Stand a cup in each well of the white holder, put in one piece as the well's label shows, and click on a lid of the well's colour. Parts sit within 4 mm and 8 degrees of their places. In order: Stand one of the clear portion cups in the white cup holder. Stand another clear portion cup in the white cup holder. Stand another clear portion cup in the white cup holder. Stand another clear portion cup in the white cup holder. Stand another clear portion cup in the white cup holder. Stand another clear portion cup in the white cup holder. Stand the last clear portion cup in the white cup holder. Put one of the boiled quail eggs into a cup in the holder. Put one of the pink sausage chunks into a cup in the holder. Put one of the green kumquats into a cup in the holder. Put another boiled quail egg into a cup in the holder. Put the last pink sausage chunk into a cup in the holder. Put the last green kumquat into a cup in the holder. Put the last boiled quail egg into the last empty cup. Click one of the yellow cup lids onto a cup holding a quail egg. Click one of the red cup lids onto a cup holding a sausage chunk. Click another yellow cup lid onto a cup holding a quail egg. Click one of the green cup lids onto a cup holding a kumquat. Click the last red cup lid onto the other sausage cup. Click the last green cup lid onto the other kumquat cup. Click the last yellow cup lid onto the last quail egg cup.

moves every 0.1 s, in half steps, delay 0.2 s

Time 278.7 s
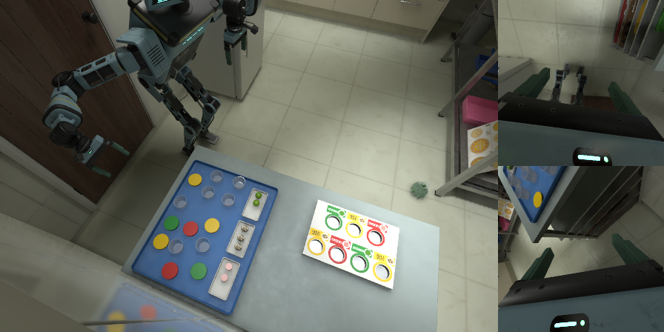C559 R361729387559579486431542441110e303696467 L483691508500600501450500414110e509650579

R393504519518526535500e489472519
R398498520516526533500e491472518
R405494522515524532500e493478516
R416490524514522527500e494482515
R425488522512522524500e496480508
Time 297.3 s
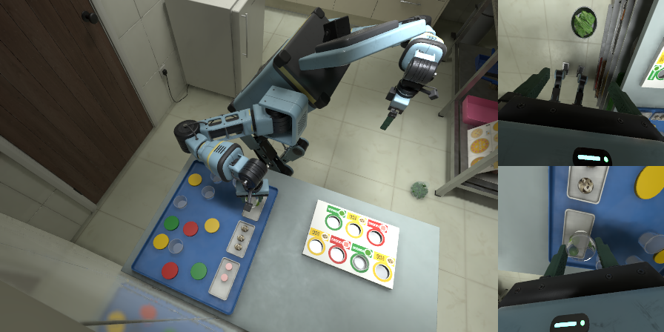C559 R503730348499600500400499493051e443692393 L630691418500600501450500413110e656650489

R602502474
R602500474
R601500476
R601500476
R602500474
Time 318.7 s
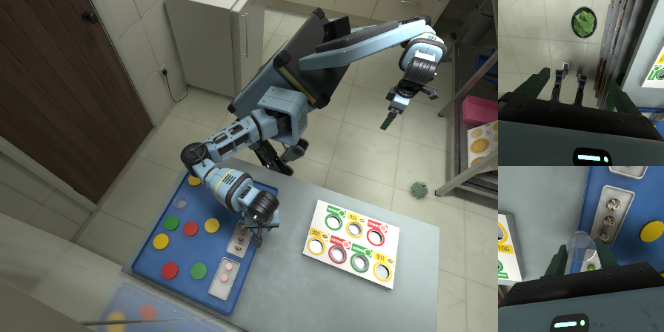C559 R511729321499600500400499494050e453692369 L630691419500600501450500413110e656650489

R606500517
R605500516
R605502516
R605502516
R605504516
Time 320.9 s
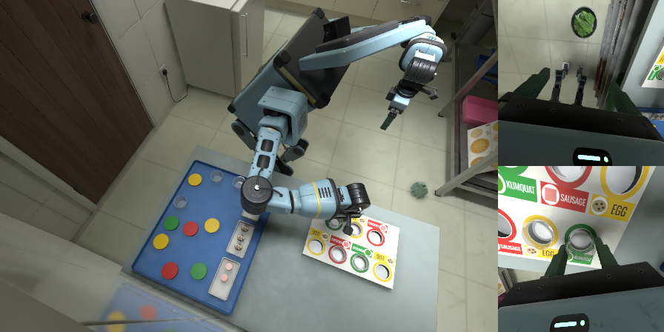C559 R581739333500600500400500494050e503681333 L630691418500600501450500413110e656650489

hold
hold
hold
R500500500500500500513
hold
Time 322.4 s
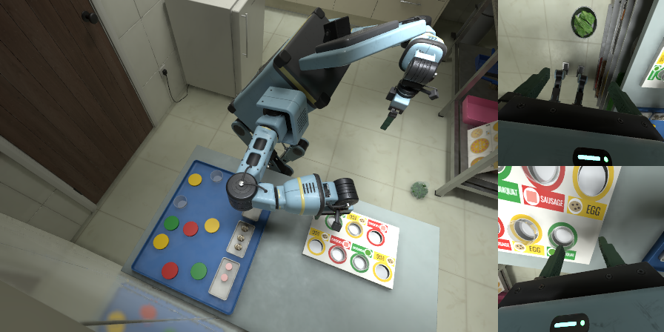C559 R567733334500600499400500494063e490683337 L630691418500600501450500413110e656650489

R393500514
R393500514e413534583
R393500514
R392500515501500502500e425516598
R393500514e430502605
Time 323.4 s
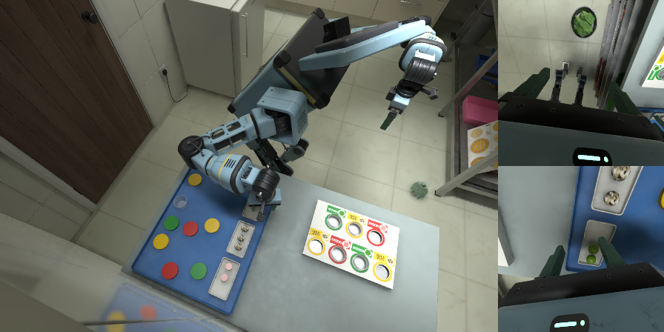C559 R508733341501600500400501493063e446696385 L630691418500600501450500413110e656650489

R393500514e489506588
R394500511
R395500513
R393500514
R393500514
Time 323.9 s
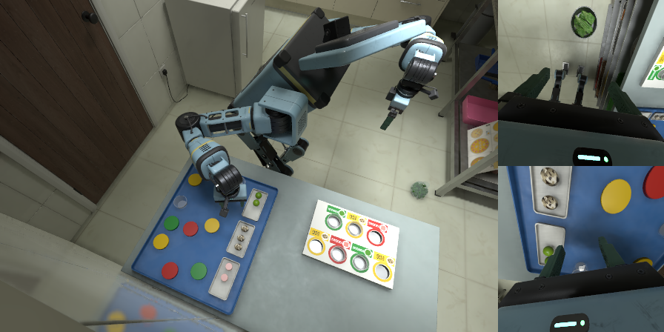C559 R479733345501600500400501494063e441696411 L630691419500600501450500413110e656650489

R393500514
R393502514
R395506513
R402510512
R413512510
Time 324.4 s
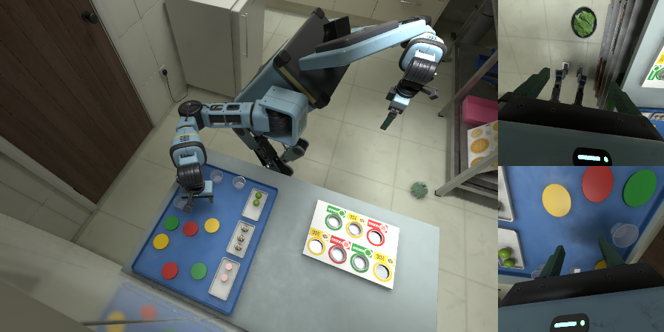C559 R452733348501600500400501493063e442694424 L630691419500600501450500413110e656650489

R437514507
R465514505
R487510500
R497506500
hold
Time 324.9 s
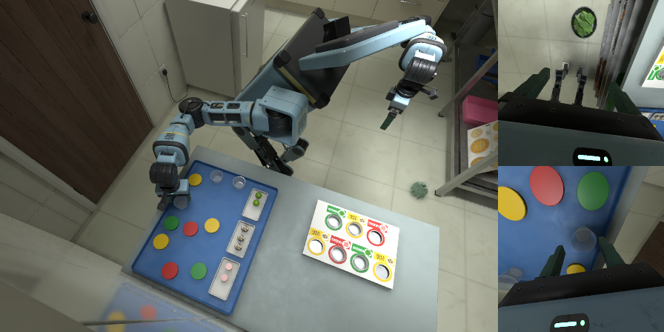C559 R430736351501600500400501493063e442694426 L630691419500600501450500413110e656650489

hold
hold
hold
R498514501
R498528504
R500530503
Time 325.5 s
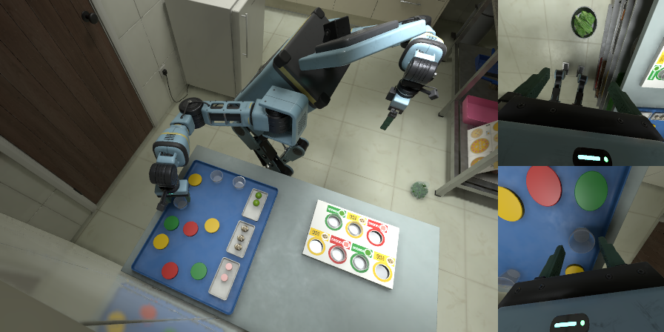C559 R429738351500600500400500494063e442694427 L630691419500600501450500413110e656650489

R500522500
R500514500
R500508500
R500504500
hold
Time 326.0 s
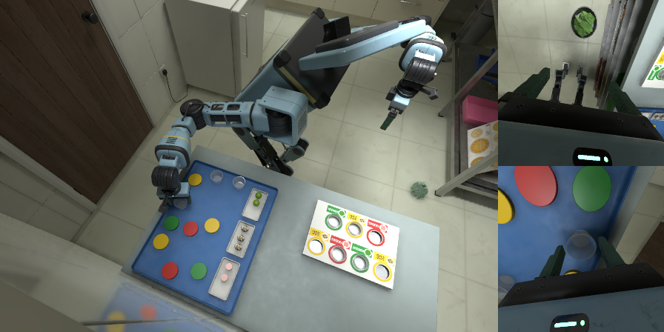C559 R429744351500600500400500494063e443697427 L630691418500600501450500413110e656650489

R500500500500500500486
hold
hold
hold
hold
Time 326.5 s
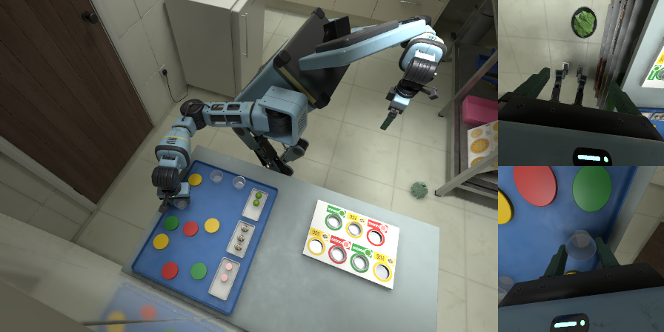C559 R429744351500600500400500494052e443697427 L630691418500600501450500413110e656650489

hold
R510474497
R524448491
R550440483e495480484
R575448476e494486474
R591464470500500500500e495494468
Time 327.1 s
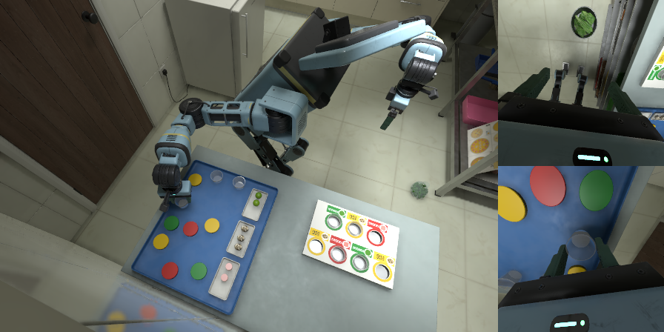C559 R432737350500600500400500494051e442695427 L630691419500600501450500413110e656650489

R597478468
R602488467
R601492466
R601498466
R602500467
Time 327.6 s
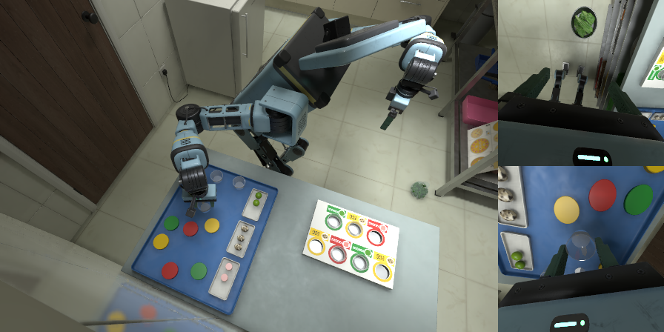C559 R458729342499600500400499494051e441693417 L630691419500600501450500413110e656650489

R602502467
R602502467
R599500467
R599500467
R602500467
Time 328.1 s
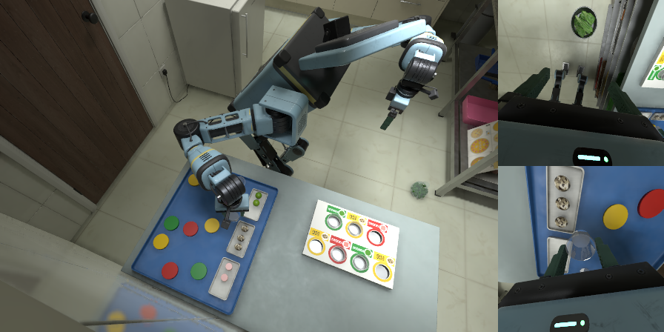C559 R487729333500600500400500494051e442692397 L630691419500600501450500413110e656650489

R602500467
R601502466
R601502466
R602500467
R602500467
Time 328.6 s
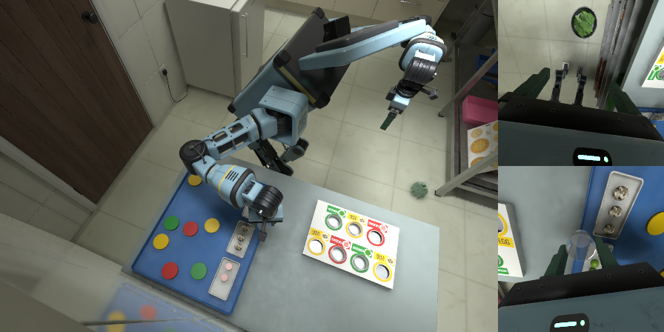C559 R514729324500600500400500494051e452689372 L630691419500600501450500413110e656650489

R602502467
R601506466
R599508467
R597510468
R587514471
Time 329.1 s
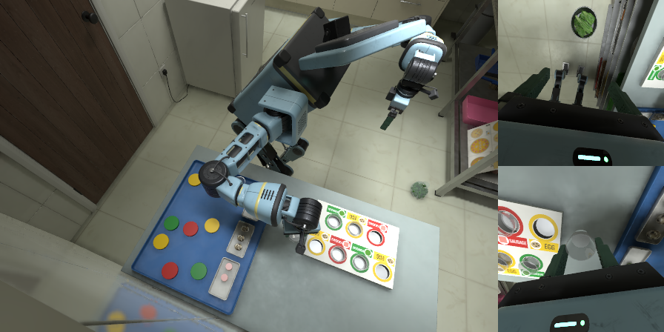C559 R543730315499600500400499494051e471686349 L630691418500600501450500413110e656650489

R571518476
R543518486
R518516493
hold
R502502499
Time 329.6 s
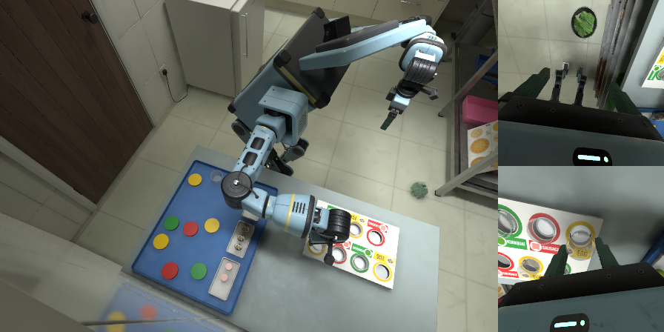C559 R561734309499600500400499494051e489683338 L630691418500600501450500413110e656650489

hold
R500500500
hold
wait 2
R497516503
R494532502
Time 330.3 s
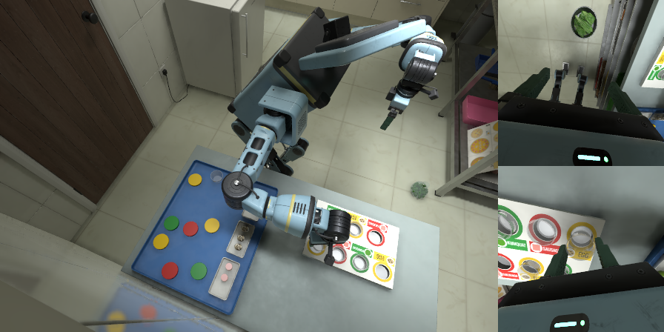C559 R561734309500600500400500494051e489683337 L630691419500600501450500413110e656650489

R496532501
R498524501
R500516500
R500510500
hold
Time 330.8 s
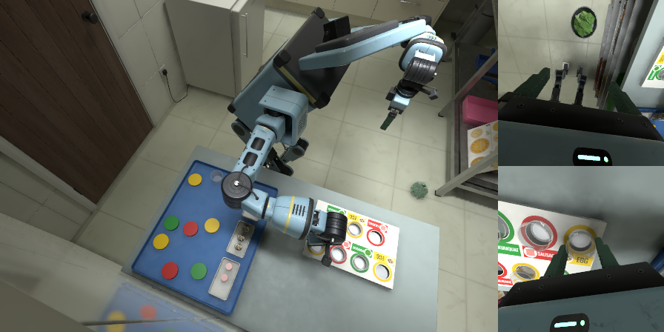C559 R561741310500600500400500494051e488684338 L630691418500600501450500413110e656650489

hold
R500500500
hold
R500500500500500500512
hold
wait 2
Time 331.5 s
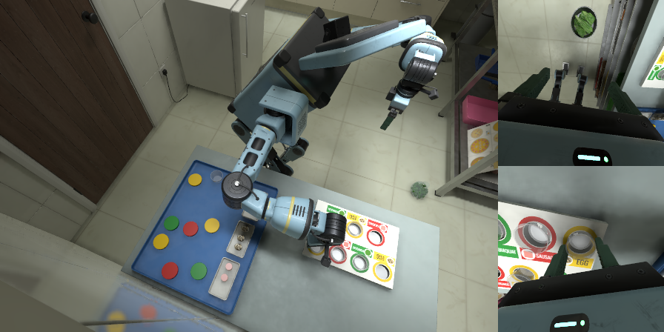C559 R561742310500600500400500494052e488684338 L630691419500600501450500413110e656650489

R500498500
R500486500
R500472500
R500462500
R500462500
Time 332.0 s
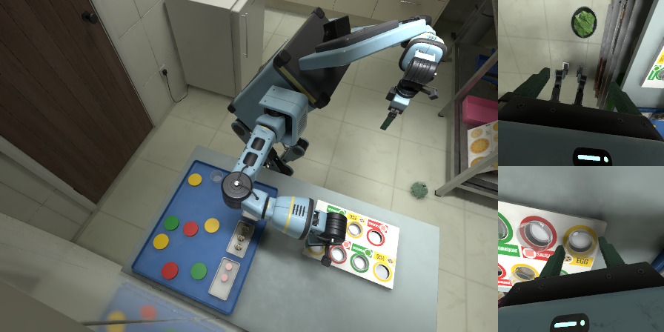C559 R561740309500600500400500494063e488684338 L630691418500600501450500413110e656650489

R500478500
R500492500
hold
hold
hold
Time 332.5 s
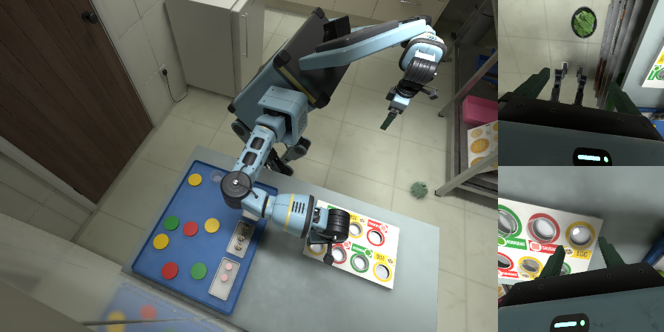C559 R561733310500600500400500494063e488683338 L630691418500600501450500413110e656650489

B506505499
B517513498
B528521497
B534526497
B535526497
B530522498
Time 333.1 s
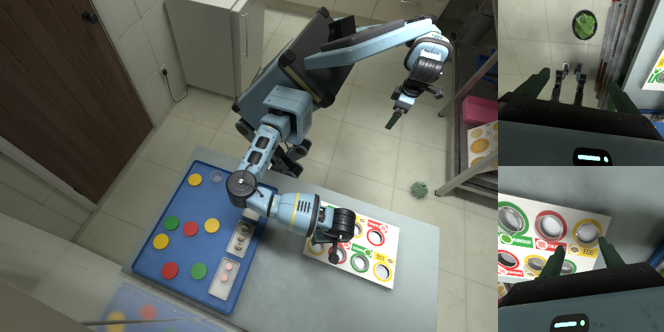C559 R567734310500600500400500494063e495684339 L637691419500600501449501414110e664649489

B520515498
B508507499
hold
hold
hold
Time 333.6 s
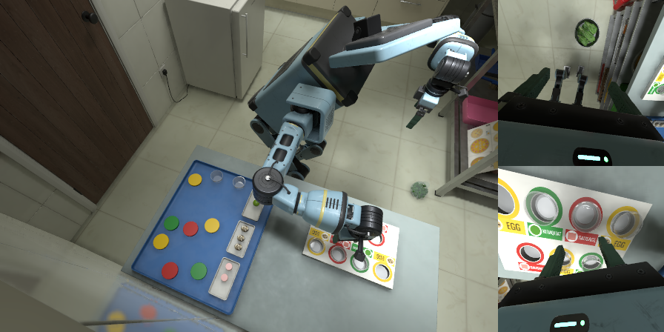C559 R584734312499600500400499495063e511683341 L655692420499600501449500414110e681650490

hold
hold
hold
R500500500
hold
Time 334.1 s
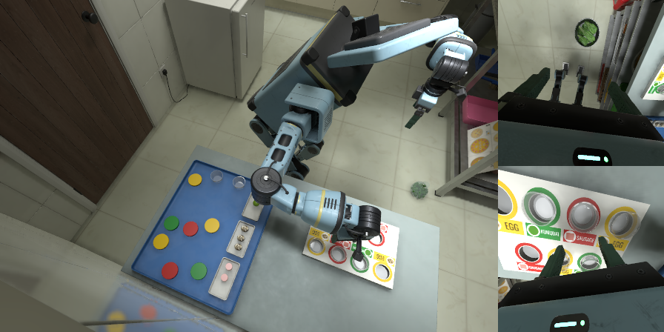C559 R583734312500600500400500495063e511683341 L654691420500600501449500414110e681650490

hold
R482484509
R459472523
R436472538
R421480548
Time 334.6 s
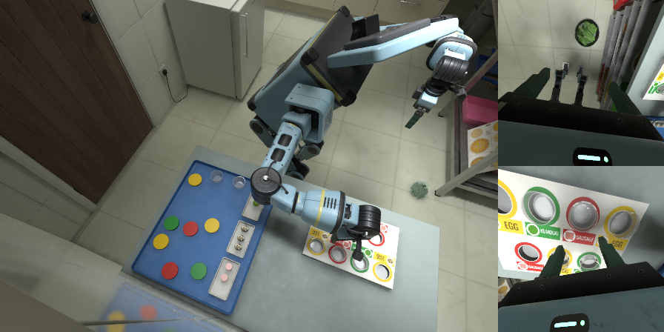C559 R582732313500600500400500495063e510684342 L654691420500600501449500414110e681650491

R413488552
R412494553e422522565
R412496553
R411498556
R414498556
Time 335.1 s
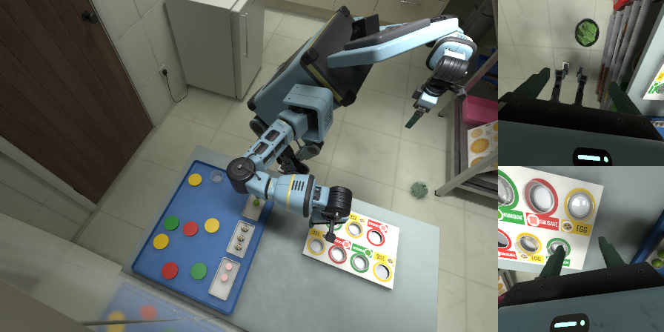C559 R560728325500600499400500495063e490689356 L654691420500600501449500414110e681650490

R413500557e439508593
R411500556501498502500e440496604
R413498557e451504606
R415500558e456496615
R415502558e465486620
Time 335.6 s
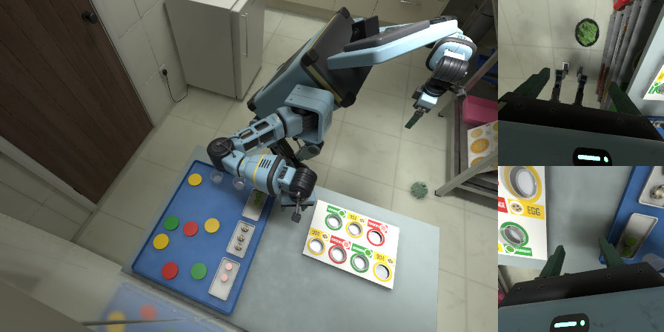C559 R536727340500600500400500494063e473694380 L654691420500600501449500414110e681650490

R415500558e475494625
R417502559
R417504559e498496625
R417506559e506480629
R418512561
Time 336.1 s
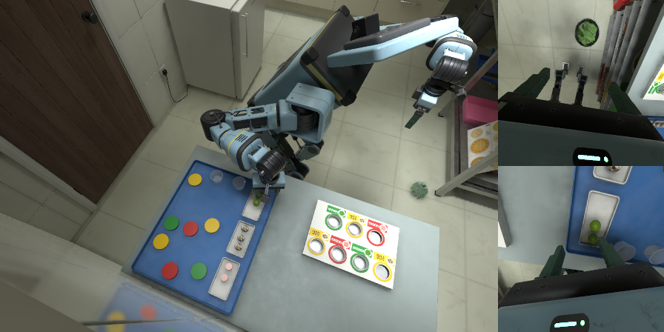C559 R515728354500600500400500494063e465694414 L654691420500600501449500414110e681650491

R421520558
R435528547
R452534536
R473530521
R491520508
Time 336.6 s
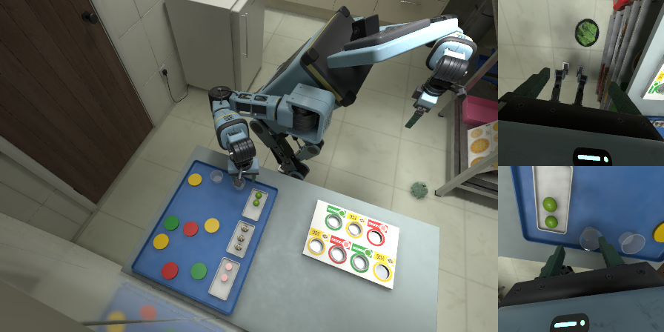C559 R491732371500600500400500494063e469694444 L654691420500600501449500414110e681650490

R498510501
hold
R500500500
hold
hold
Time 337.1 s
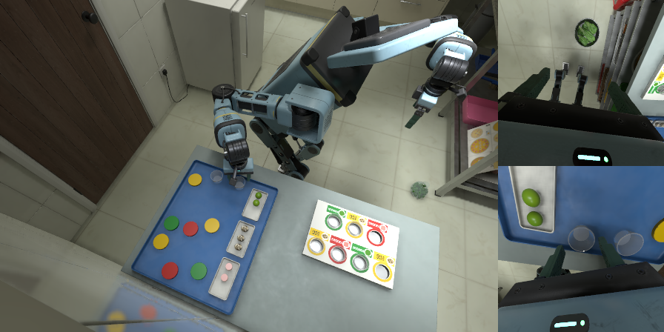C559 R487737374500600500400500494063e472697449 L654691420500600501449500414110e681650490

R497516497
R496530495
R497528497
R499520498
R500514500
R500510500
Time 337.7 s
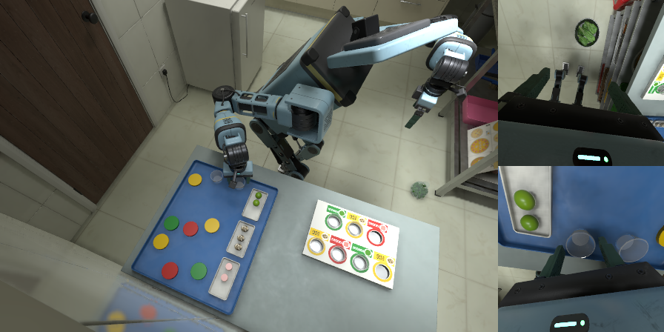C559 R487742373500600500400500494063e472699449 L654691420500600501449500414110e681650490

hold
hold
R500500500500498500486
hold
hold
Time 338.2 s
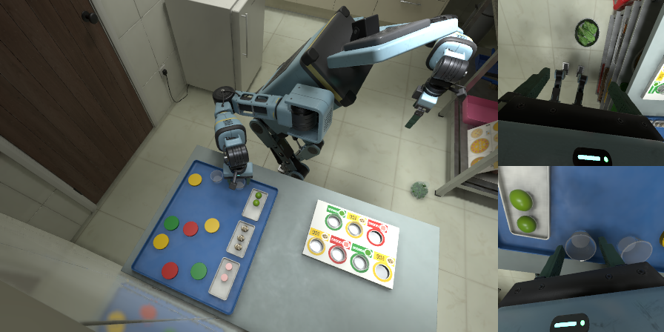C559 R487744373500600500400500494063e472701449 L654691420500600501449500414110e681650490

hold
hold
hold
R509472492
R523446484e483480470
R546442468
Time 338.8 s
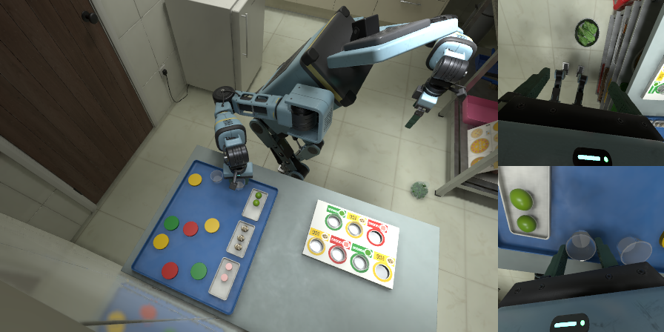C559 R487744373500600500400500493051e472700449 L654691420500600501449500414110e681650490

R569450452
R583464444
R589478441
R591490440
R591496440
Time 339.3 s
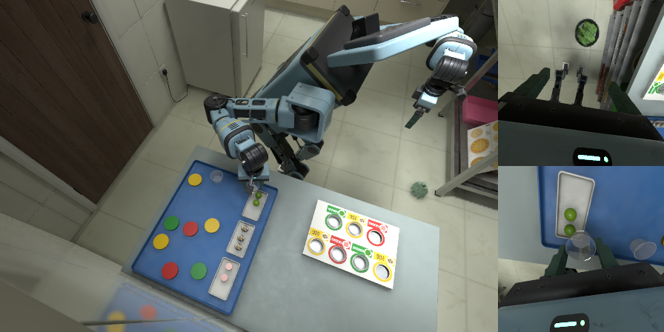C559 R504730362499600500400499493051e466693430 L654691420500600501449500414110e681649491

R591498437
R591500437
R592500439
R592500439
R591502437e552506386
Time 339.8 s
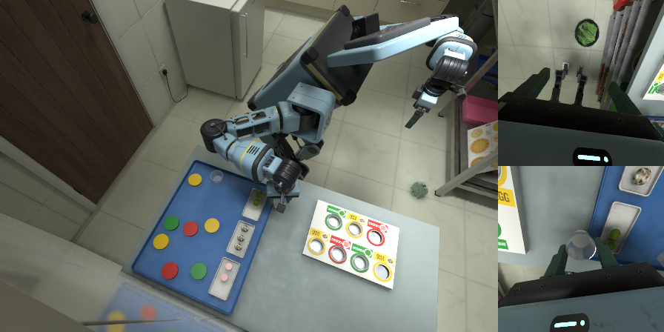C559 R529729346499600501400499493051e467688394 L654691420500600501449500414110e681649491

R589502439e561514394
R591500440499500498500e569498404
R592500439
R592500439
R591500437
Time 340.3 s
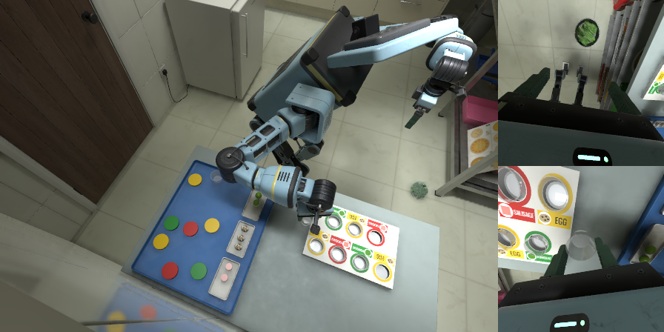C559 R555729329500600500400500493051e483688363 L654691420500600501449500414110e681650490

R591500437
R591500437
R591500437
R592502439
R591502440
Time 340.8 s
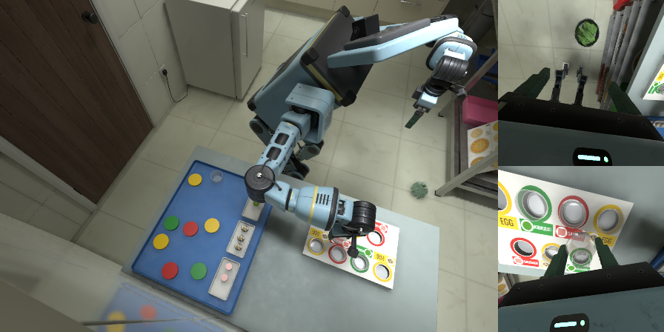C559 R580729312500600500400500493051e507684344 L654691420500600501449500414110e681650490

R591500437
R590500436
R588504437
R577514446
R560522457
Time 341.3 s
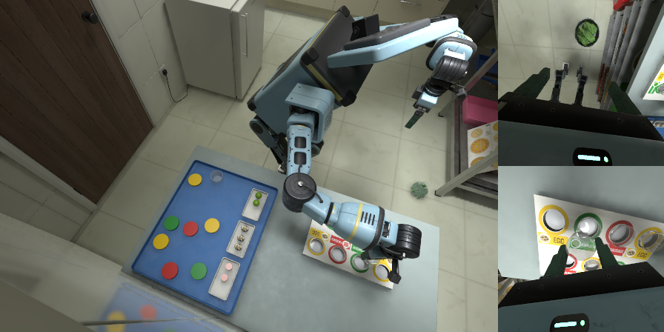C559 R606729296500600501400500494051e535679334 L654691420500600501449500414110e681650490

R534524472
R513520487
R501514494
hold
hold
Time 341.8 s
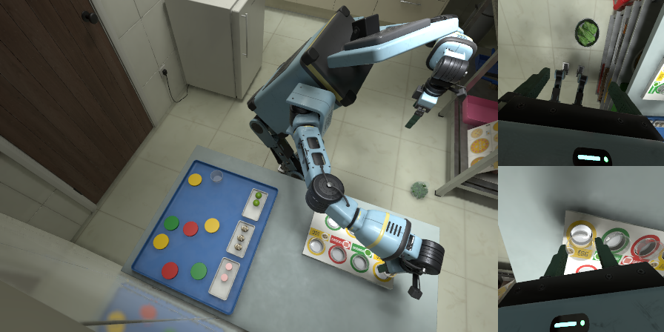C559 R617734288500600500400500493051e554679333 L654691420500600501449500414110e681650490

hold
hold
R497516500
R496532498
R496534498e502500499
R499526498
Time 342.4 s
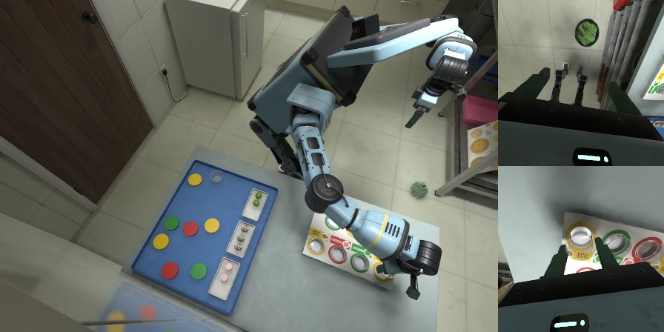C559 R617737288500600500400500493051e554680333 L654691420500600501449500414110e681650490

R500514500
R498510501
hold
R500502500
hold
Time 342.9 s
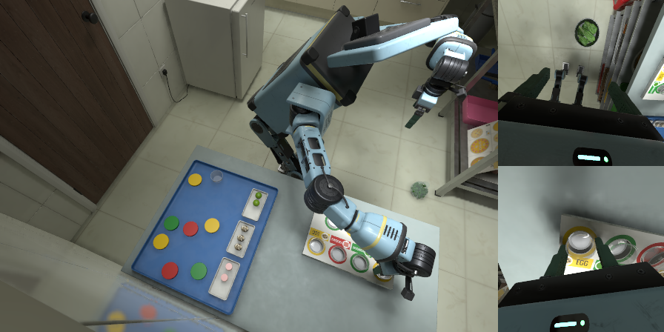C559 R617742288500600500400500493051e554680333 L654691420500600501449500414110e681649490

hold
hold
hold
R502502499
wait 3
R500502500500500500513
hold
hold
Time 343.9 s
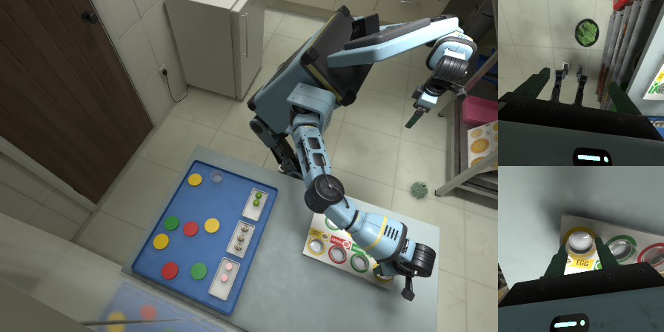C559 R617742288500600500400500493051e554680333 L654691420500600501449500414110e681649490

hold
R498484501
R497456503
R476448514
R440466538
